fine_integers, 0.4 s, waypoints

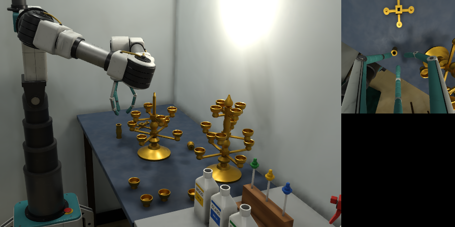R 355 -60 134, 0 0 -100, 17 -99 0, 42, tips 0 -28 199, 23 13 199, -24 14 200. Base. Camera -6 -1597 719, 34 87 -35, 93 -35 2
35525,-5955,13439,31254,2691,6,4168,0,-2754,19921,2329,1344,19914,-2363,1365,19965,0,0,0

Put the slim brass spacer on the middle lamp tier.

34452,-4652,4685,31269,2831,-5,4184,0,-2716,19932,2238,1297,19917,-2212,1259,19968,6,-14,2
